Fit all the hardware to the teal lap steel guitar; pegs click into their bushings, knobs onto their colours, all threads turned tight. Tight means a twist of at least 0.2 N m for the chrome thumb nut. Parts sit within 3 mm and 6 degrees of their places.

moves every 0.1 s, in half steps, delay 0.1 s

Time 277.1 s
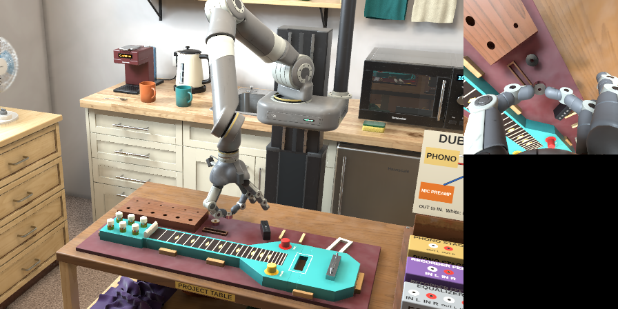C520 R506680620504600503581495558017t500477658i530609669m500517660r470610668e498545686

R576468434500486500500
R592490421500486500500
R594500420500486500500
R595502422500486500500
R594502420500486500500
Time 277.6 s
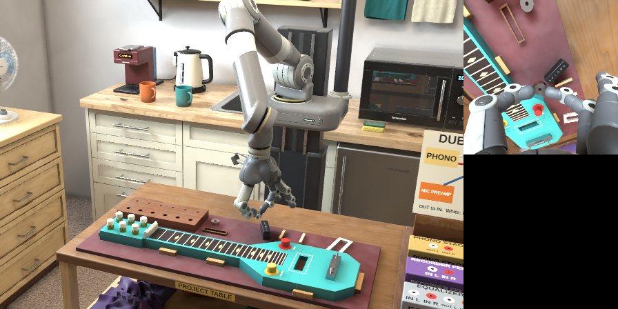C520 R530676601503600504573495568017t500477658i530609669m500518660r470608669e509549672

R594504420500486500500
R594504420500486500500
R594502420500486500500
R592502421498486501500e555528458
R588504426497488499500
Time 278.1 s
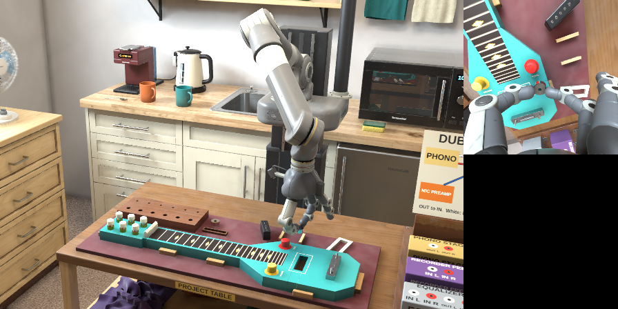C520 R556676580502600505563495577017t500477658i530609669m500518660r470608669e526561655

R582504431497488499500
R567506441498492501500
R554510452500496500500
R535516467
R515520481
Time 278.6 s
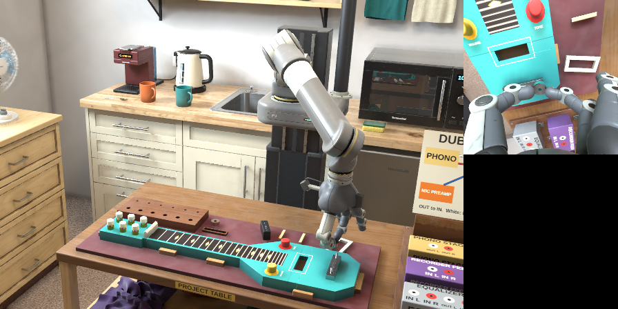C520 R573677567502600505558494581017t500477658i530609669m500518660r470608669e539571647

R503516489
hold
R500504496
hold
R498504496
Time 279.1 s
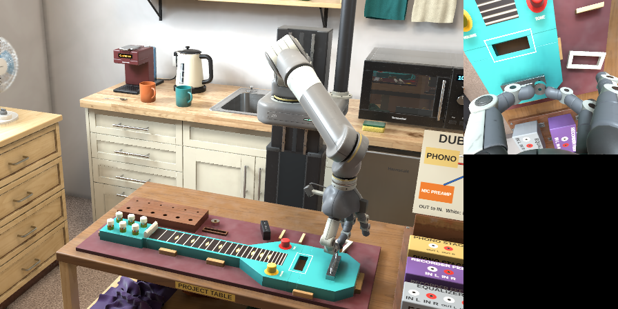C520 R574679566502600505558495581017t500477658i530609669m500518660r470608669e541574646

hold
hold
hold
R500504496497500499500
R500508496495500498500
R500508496495500498500
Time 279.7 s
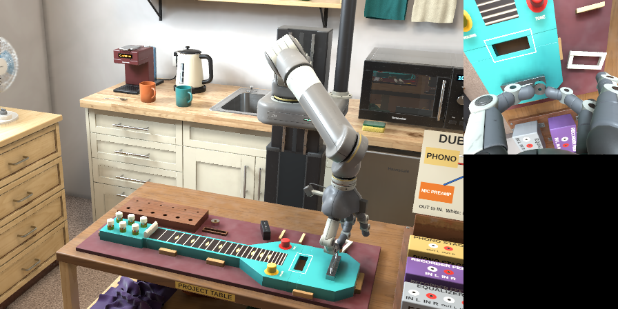C520 R574679566502600504558495581017t500477658i530609669m500518660r470608669e541574646

R500508496
R500510496
R500512496
R498512496
R498512496
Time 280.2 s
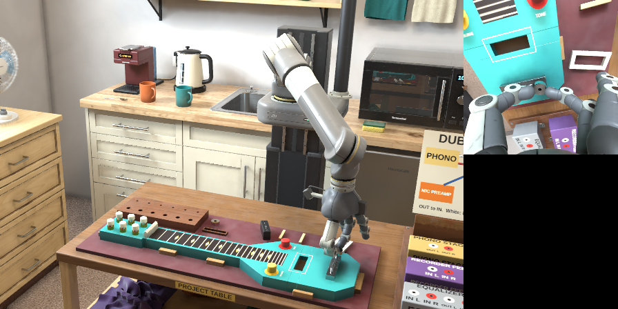C520 R574681565503600501558497581017t500477658i530609669m500518660r470608669e539574646

R500512496
R500510496
hold
hold
R500506496499524503500i500498501m500496498r500499501
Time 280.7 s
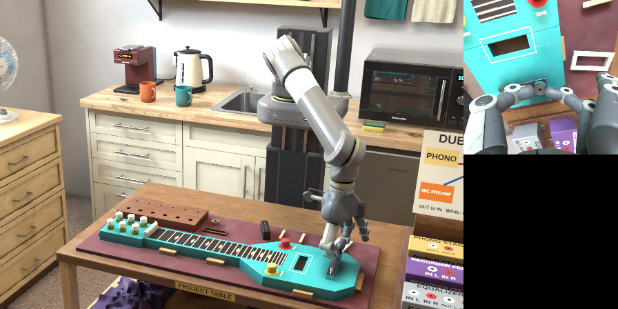C520 R574683565503600501558497581017t500477658i530609669m500518660r470608669e539575646

R500506496497550508500r500498501
R500506496499576507500i500498501e539454510
R500506496501598502500i500498501r500498501e559446510
R499506494500606500500
R499504494500604500500
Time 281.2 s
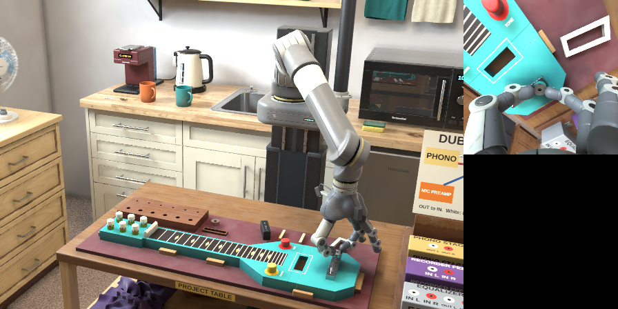C520 R575683565500600500596500529017t500477658i530606670m500518660r470606670e550569646

R499504494500604500500
R497504495500604500500
R497504495500604500500
R497504495500604500500
R497504495500604500500
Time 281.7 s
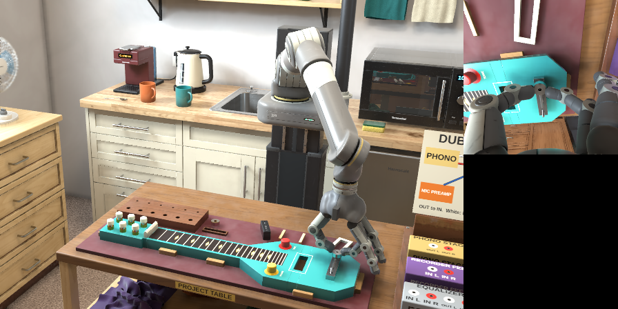C520 R574683565500600500576500435017t500477658i530606671m500518660r470606670e556568646

R498504496500606500500
R498504496500608500500
R498504496500608500500
R498504496500608500500
R498504496500608500500
